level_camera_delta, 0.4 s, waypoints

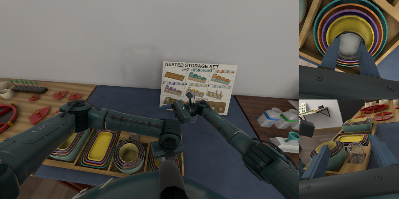R 55 442 365, -98 1 -21, -21 -1 98, 70. L 65 538 210, -1 100 1, 98 0 21, 32. Base. Head 8 43. Camera 592, 0 68 73, 100 0 0

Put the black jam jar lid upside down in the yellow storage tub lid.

R500500500 L500503500500500500509 B500500500 E501500
